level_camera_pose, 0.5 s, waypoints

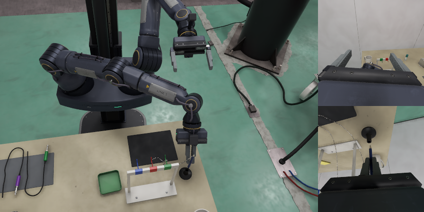R 194 940 440, 4 75 -66, 100 0 6, 8. L 165 642 642, 8 9 -99, -99 8 -8, 110. Camera 1054, 6 80 59, 100 -8 0
R549735360504575434600500506008 L541660411508509401401508492110

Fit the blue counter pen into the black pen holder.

R548741360504575434600500506000
